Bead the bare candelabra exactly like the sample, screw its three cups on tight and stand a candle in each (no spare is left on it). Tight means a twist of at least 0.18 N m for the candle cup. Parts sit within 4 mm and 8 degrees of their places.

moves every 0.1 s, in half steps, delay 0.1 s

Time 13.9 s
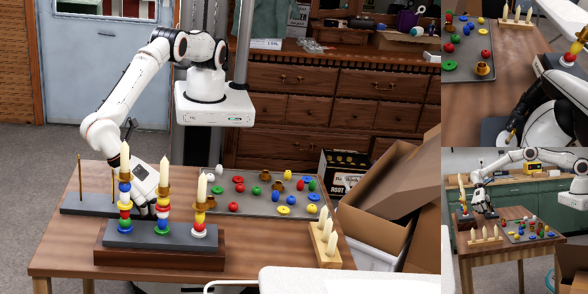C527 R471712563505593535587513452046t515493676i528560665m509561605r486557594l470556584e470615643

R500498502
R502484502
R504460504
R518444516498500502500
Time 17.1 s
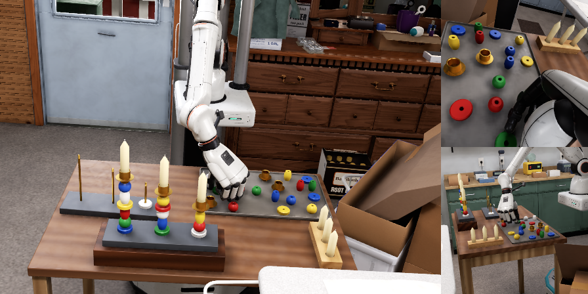C527 R525718597495596528585519450030t518508677i529558665m509561605r486557594l470556584e499577661

Rt502514500i500498499
Rt501512500
Ri499496498
Rt501509500
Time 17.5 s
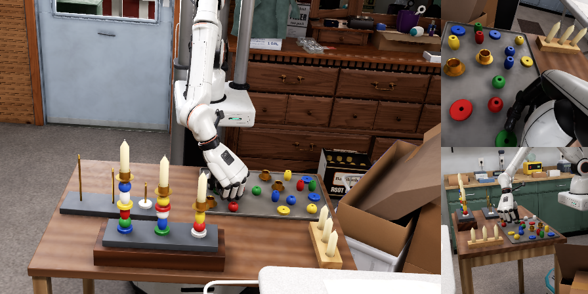C527 R525718597495596528585519450028t518511677i529559665m509561605r486557594l470556584e499576661

Rt502509500
hold
hold
R490480499500502500500
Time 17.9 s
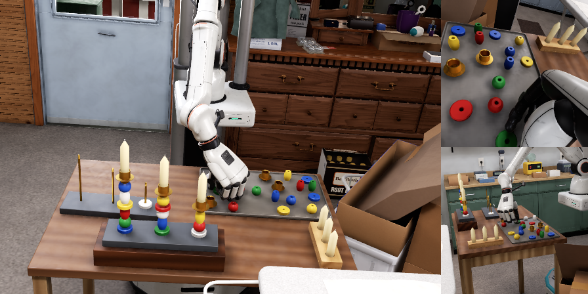C527 R525717597495596528585519450028t518511677i528560666m509561605r486557594l470556584e499576661

R477458491500504502500
R452448478500510502500
R427452466500516500500
R412456458502518500500
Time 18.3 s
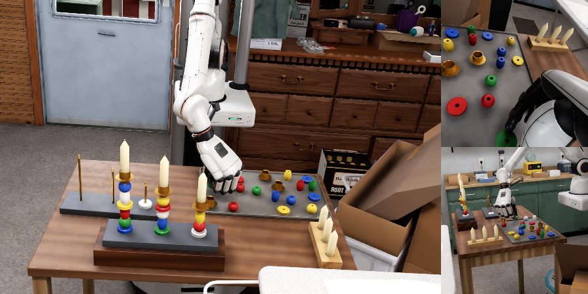C527 R516708592497596528581519444028t518512677i528560666m509561605r486557594l470556584e495573665

R408460457502518500500
R410462460502518502500
R410462460500518502500
R410464458500518502500
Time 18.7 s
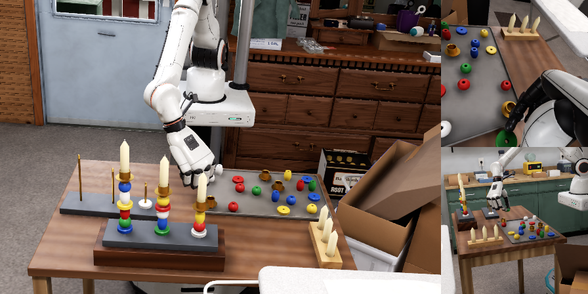C527 R496700583501596529572519433028t519512677i528560666m509561605r486557594l470556584e487575665

R408464457500518502500
R412464460502518502500
R412462458500518502500
R410462458500518502500
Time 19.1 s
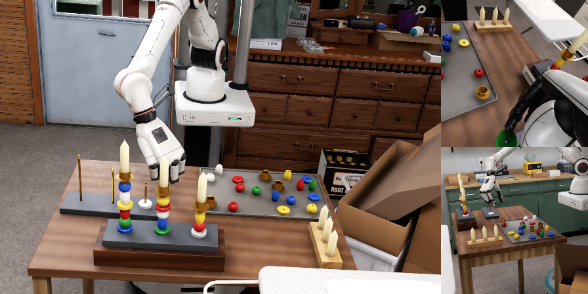C527 R476692573505596529562520424028t519512677i528560666m509561605r486557594l470556584e479578663

R412462460500518502500
R410464460500518502500
R412464460500518502500
R414464458500518502500
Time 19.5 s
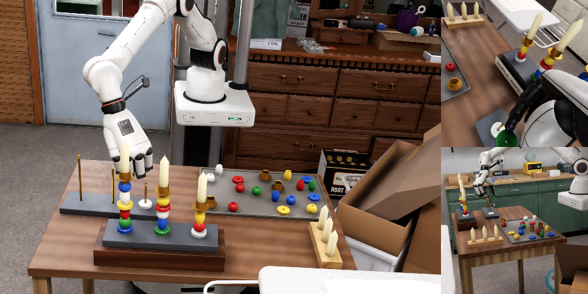C527 R454682562509595528549521415028t519512677i528560666m509561605r486557594l470556584e471586659

R418468460500518502500
R437486471500514502500
R460502483500508502500
R485506494
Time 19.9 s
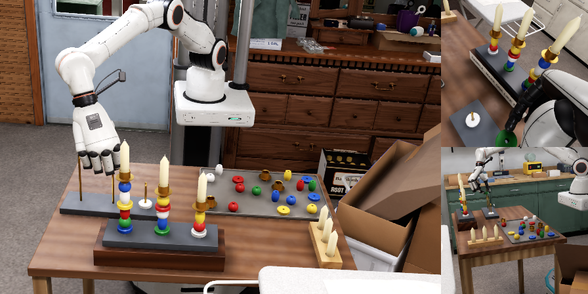C527 R442680557511595528541521412028t519512677i528560666m509561605r486557594l470556584e465595655

R498500500498502502500
hold
hold
hold
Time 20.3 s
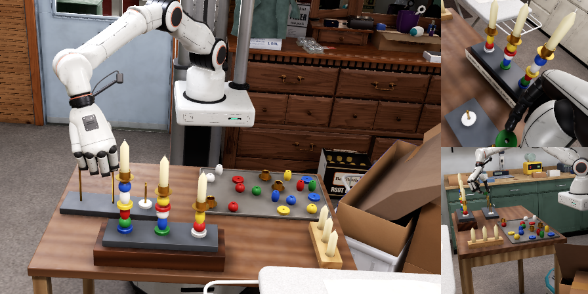C527 R442680556511596527540521411028t519512677i528560666m509561605r486557594l470556584e465595655

hold
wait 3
R505500513494498495500
R509500523491498489500
R509498527489500487500
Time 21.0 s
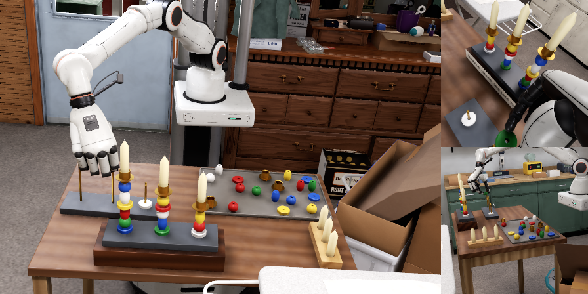C527 R442681558513596525542518411028t519512677i528560666m509561605r486557594l470556584e464592658

R507498523489502489500
R504502515493502493500
R503508506
R502510502
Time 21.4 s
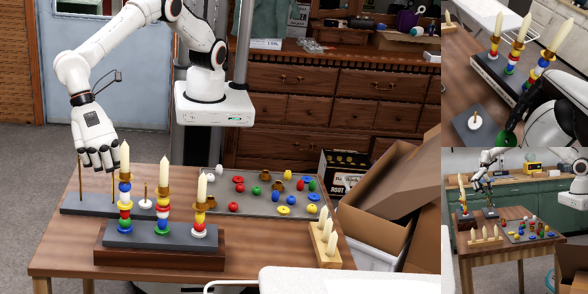C527 R444681561519596519542509410028t519512677i528560666m509561605r486557594l470556584e464588661

R502508502
R502506502
R502508502
hold
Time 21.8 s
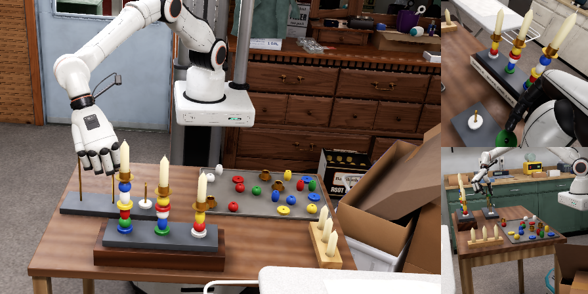C527 R444684561519596519542509410028t519512677i528560666m509561605r486557594l470556584e463589660

hold
hold
R504522504500492500500
R506546505500486500500
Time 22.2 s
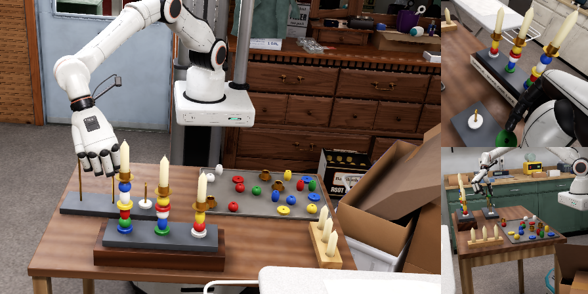C527 R444686561519596519544509411028t518512677i528560666m509561605r486557594l470556584e463590660

R506564503500482500500
R506568505500480500500
R506572505500484500500
R504568504500492500500
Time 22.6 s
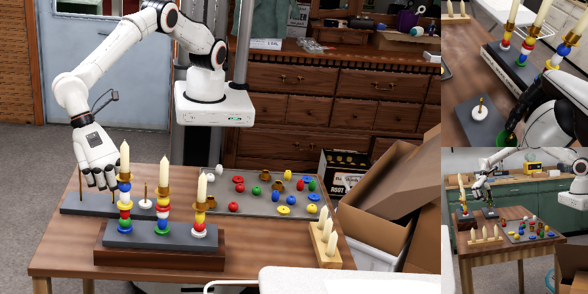C527 R445699561516596522555510417028t518512677i528560666m509561605r486557594l470556584e460600654

R502558502498496500500
R502544502
R502524502
hold
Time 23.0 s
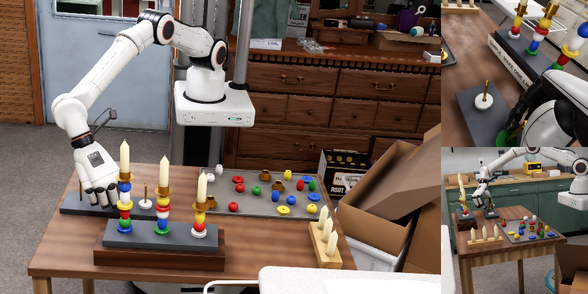C527 R444711561516596522557509419028t518512677i528561667m509561605r486557594l470556584e459606652

Rt501507500
hold
Rt498490499i500500501
Rt498488499i500501500
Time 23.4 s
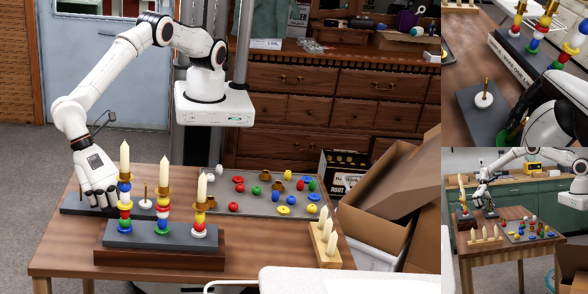C527 R444711561517596522557509419028t519512677i528560667m509561605r486557594l470556584e459606652

Rt498489499i500501500
Rt498492499i500500499
Rt497493499
Rt497494499
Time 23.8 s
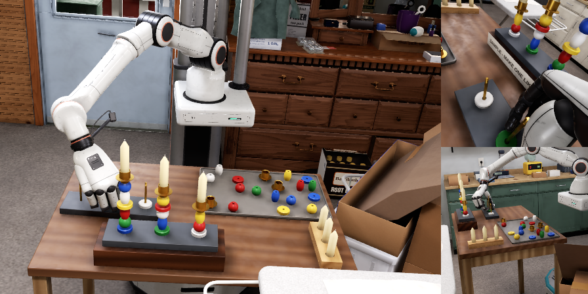C527 R445711561517596522557509419041t515499676i528561666m509561605r486557594l470556584e459606652

Rt497494499
Rt498495499
Rt499499500i500500501
Rt500502501
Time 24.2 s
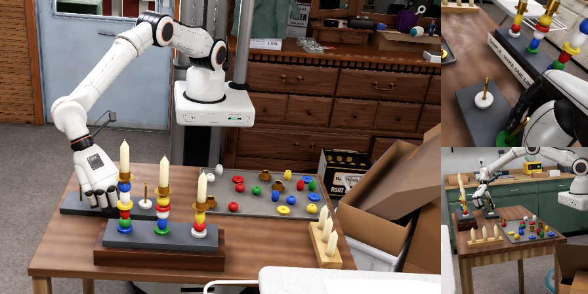C527 R445711561517596522557509419049t512491674i528561667m509561605r486557594l470556584e459606652

Rt501502500
hold
Rt503499500
R504498502500500502500t500505501
R504498500t499506501
R504494498t496507500
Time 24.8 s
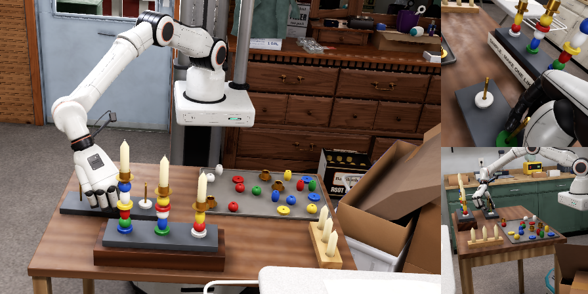C527 R445711561516596522557509419045t513494675i528561667m509561605r486557594l470556584e459606652

R504472500t496506500
R504446504t497503500
R513422508t499498500
R533414510500502502500t504493500
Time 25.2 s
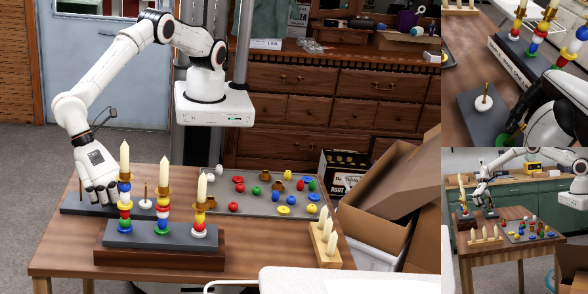C527 R446702562516596522557509418039t508500675i528561667m509561605r486557594l470556584e461600654

R563428513498504504500t507496501
R587452518498504504500t507500501
R600470521498504504500
R604480522498506504500
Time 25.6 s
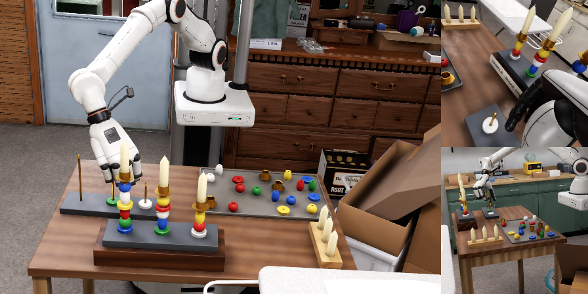C527 R460691564514597519555509417043t515497676i528560667m509561605r486557594l470556584e472583662

R604488524498506504500t501501500
R604490524498504504500
R604492524498504504500t500501500
R602494524498506504500
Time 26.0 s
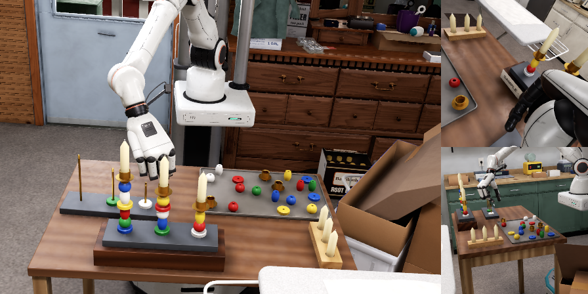C527 R483689569512598517550509414041t516498676i528560667m509561605r486557594l470556584e484572669

R604496524496506504500
R604498522496504504500
R602502522498504504500
R604504522498506504500
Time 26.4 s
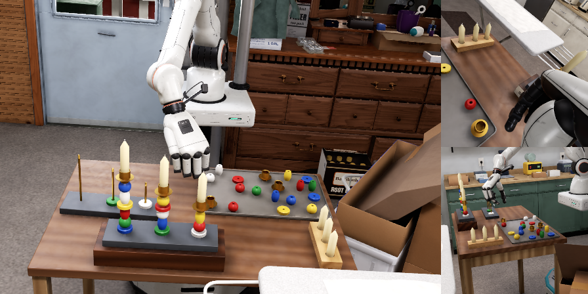C527 R506689574509599515546509412041t516499676i528560667m509561605r486557594l470556584e494566676

R604506524496506504500
R602506524496504504500
R604508524496504504500
R602510524496506504500
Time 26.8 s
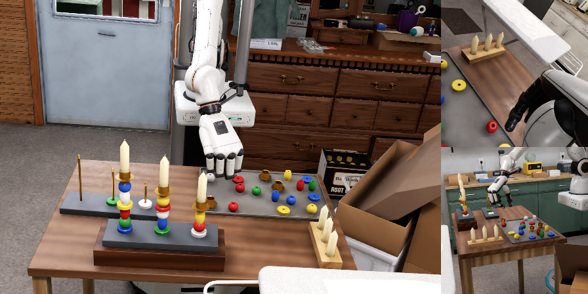C527 R529691578506599512542509410041t516499676i528560667m509561605r486557594l470556584e504563680

R602512524498506504500
R600514521498504504500
R594514521496504502500
R588514520496504502500
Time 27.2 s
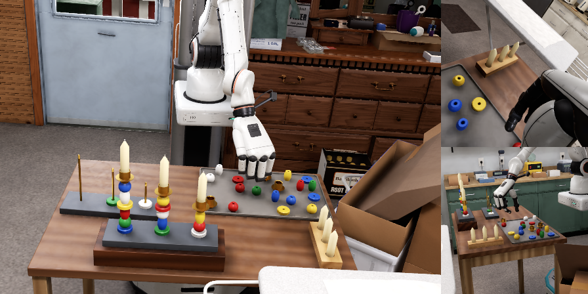C527 R554695583503599510538508408041t516499676i528561667m509561605r486557594l470556584e512563681

R578514519498504502500
R575514517498504502500
R573514516498506502500
R571514516498504502500
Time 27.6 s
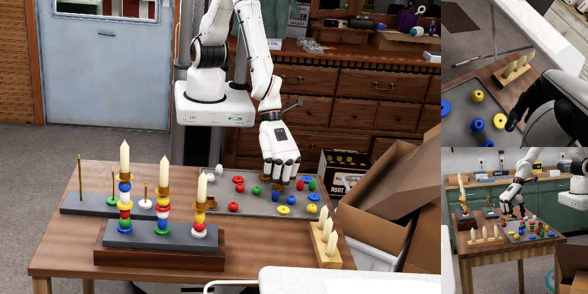C527 R570699586501600509534508406041t516499676i528560667m509561605r486557594l470556584e520565680

R570516518498504502500
R573516516496504502500
R582522519498506504500
R588524520498506504500
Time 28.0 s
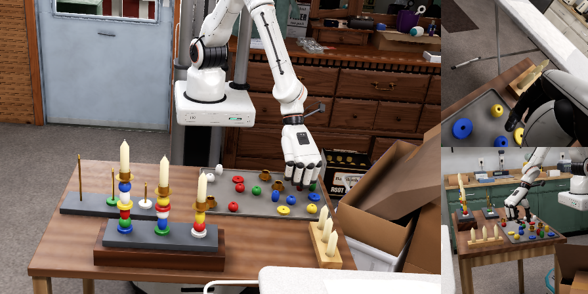C527 R585702589499600508532508406041t516499676i528560667m509561605r486557594l470556584e530569679

R573520516496504502500
R551512512496502500500
R523504507
R506500503
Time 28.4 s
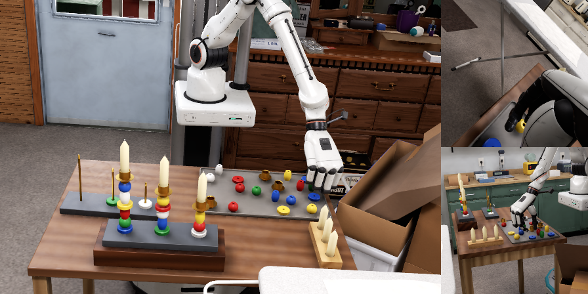C527 R599707592497600506529507405041t516499676i528560667m509561605r486557594l470556584e537573678

hold
R496498502500500500500
hold
hold
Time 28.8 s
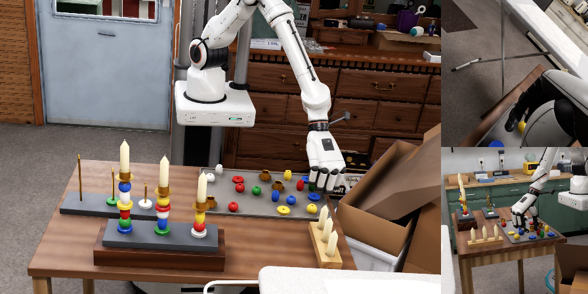C527 R600707592497600506529507405041t516499676i528560667m509561605r486557594l470556584e537573678

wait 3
R496496502
hold
R496498502
hold
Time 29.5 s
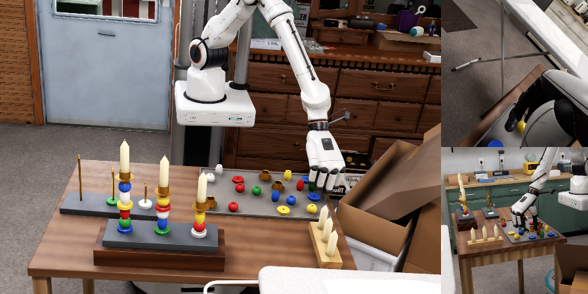C527 R599707592497600506529507405040t516499676i528559665m509561605r486557594l470556584e537573678

hold
Ri500498497
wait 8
R496518502510500501500
R494540503518502502500
R493552505516500502500
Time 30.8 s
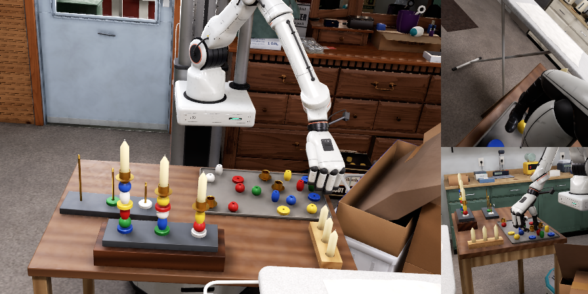C527 R599711593496599513528514405039t516499676i528558664m509561605r486557594l470556584e538576675

R496544504508500501500
R496524502
R496506502
hold
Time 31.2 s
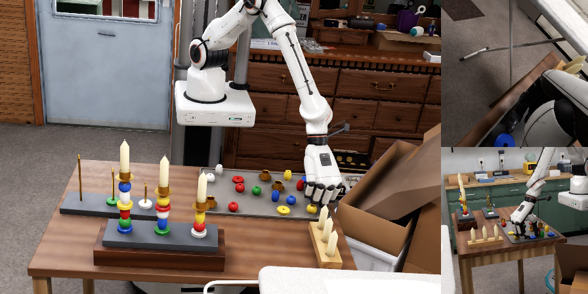C527 R598718593495598517528518406039t516499676i528558664m509561605r486557594l470556584e540580671

hold
Rt502513501
hold
Rt502513501
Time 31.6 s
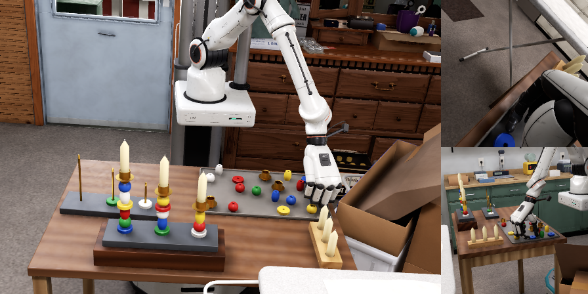C527 R598718593495599517528517406034t517505677i528559664m509561605r486557594l470556584e540579672

Rt502513500i500499500
Rt502513500i500498500
hold
hold
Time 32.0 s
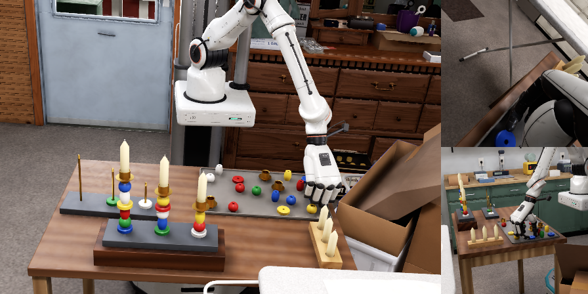C527 R598717593495599516528517406030t517509677i528561666m509561605r486557594l470556584e540579672

Ri500496498
Ri500495497
hold
hold
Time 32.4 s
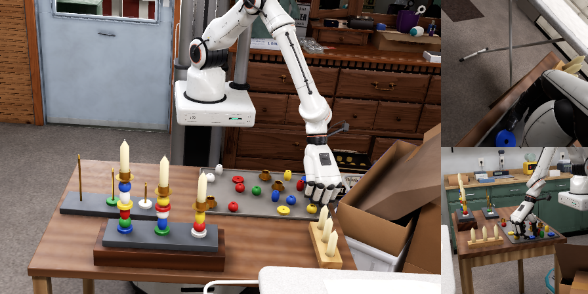C527 R598717593495599517528517406030t517510677i528561666m509561605r486557594l470556584e540579672

R488478501
R470458497
R441450489500504500500i501497498
R411454482i501495497
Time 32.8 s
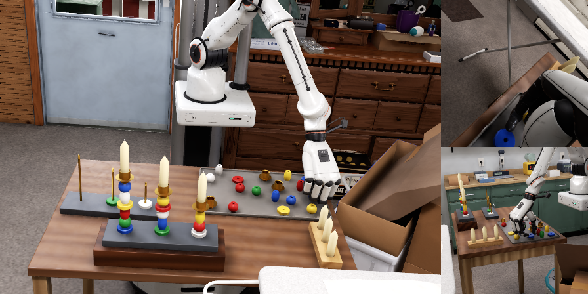C527 R594712592495599516528517405028t518512677i528561666m509561605r486557594l470556584e535575674

R396462478500506500500
R394466480500506500500
R396468480502506500500
R396470480502506502500
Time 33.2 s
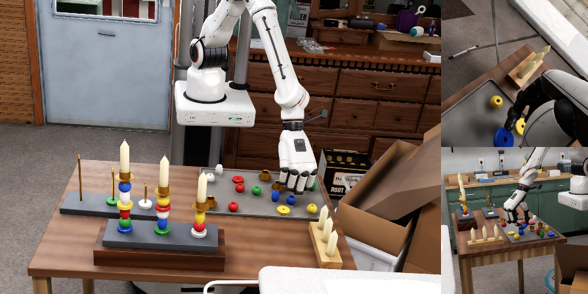C527 R572704588497599516524516404027t517513677i530561666m509561605r486557594l470556584e523568677

R396470480502506502500
R396470480
R392470478500506502500
R394472480500506502500
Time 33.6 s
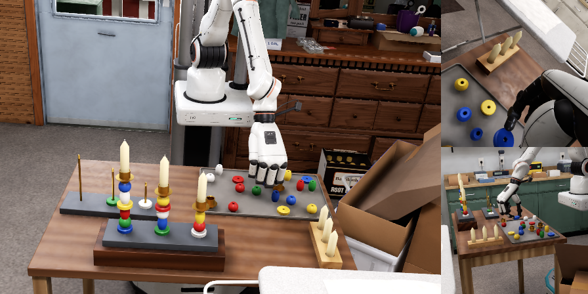C527 R549698583497599517520517404027t517513677i530561666m509561605r486557594l470556584e513564680

R394470480500506502500
R394472478500506502500
R392474478502506502500
R394474480502506500500
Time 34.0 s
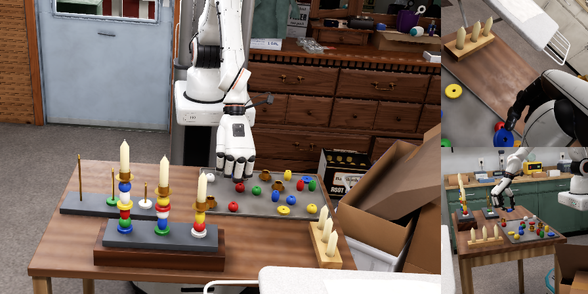C527 R522691577498599517515517403027t517513677i530561666m509561605r486557594l470556584e505563681

R394474480500506500500
R392476480500506502500
R394476480500506502500
R394478480500506502500
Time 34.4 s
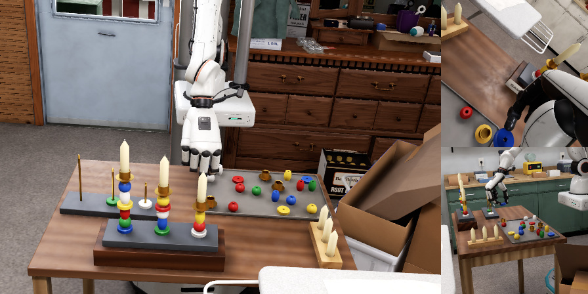C527 R502687573499599517511517402027t517513677i530561666m509561605r486557594l470556584e497563680

R392476480500506502500
R394478480500506502500
R396480480500506502500
R394480480500506502500
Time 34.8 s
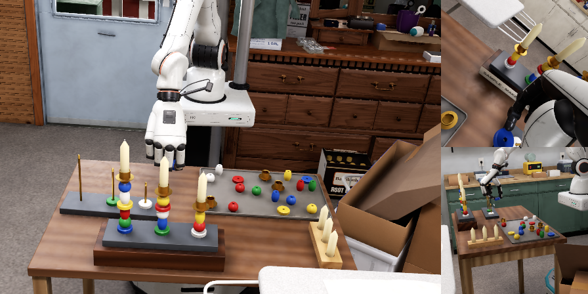C527 R478682568500599517507517402027t517513677i530561666m509561605r486557594l470556584e490565677

R394480480500506502500
R392478480500506502500
R392480480500506502500
R394480480500506502500
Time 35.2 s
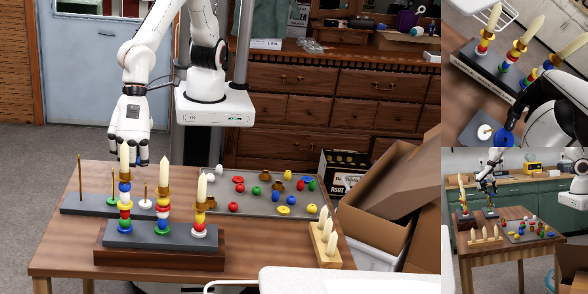C527 R452677563500598517502517402027t517513677i530561666m509561605r486557594l470556584e481570673

R396482480500506502500
R394482480498506502500
R394484480498506502500
R399484483500506502500
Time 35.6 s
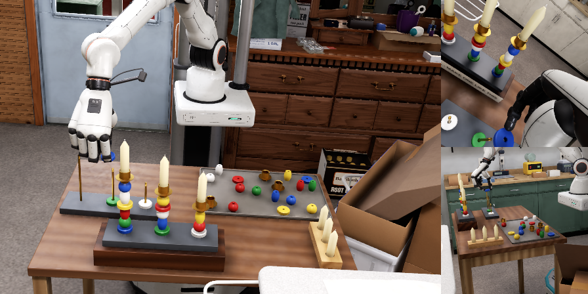C527 R428673558501599517498517402027t517513677i530561666m509561605r486557594l470556584e471578667

R419488487500504502500
R445490490498502502500
R472494495498502502500
hold
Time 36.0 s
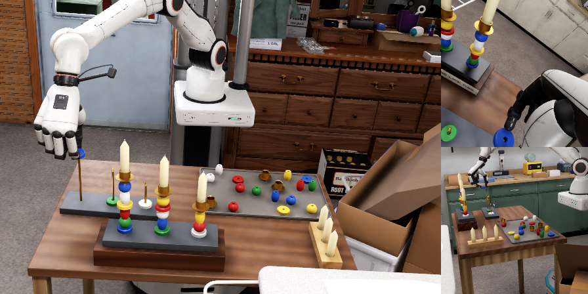C527 R414672555501599517496517402027t517513677i530561666m509561605r486557594l470556584e464586663

hold
hold
hold
hold
